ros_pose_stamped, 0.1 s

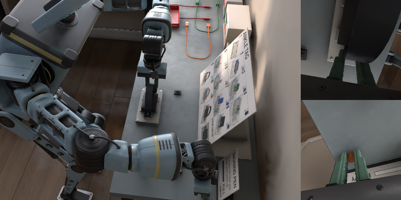R 681 -370 16, 14 0 -99, 0 100 0, 14. L 427 32 39, 1 -13 -99, -100 -7 0, 21. Base. Camera 616 -924 1054, -13 66 -74, 98 20 0
right_pose: {position: {x: 0.6812, y: -0.3695, z: 0.0158}, orientation: {x: 0.001, y: 0.997, z: 0.001, w: 0.072}}
right_gripper: {position: 0.0140}
left_pose: {position: {x: 0.4265, y: 0.0321, z: 0.0390}, orientation: {x: 0.729, y: -0.681, z: 0.050, w: 0.046}}
left_gripper: {position: 0.0209}
base: {forward: 0.0000, left: 0.0000, turn_left: 0.000}

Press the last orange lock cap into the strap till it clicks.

right_pose: {position: {x: 0.6812, y: -0.3695, z: 0.0308}, orientation: {x: 0.001, y: 0.997, z: 0.001, w: 0.071}}
right_gripper: {position: 0.0002}
left_pose: {position: {x: 0.4263, y: 0.0331, z: 0.0540}, orientation: {x: 0.729, y: -0.681, z: 0.049, w: 0.046}}
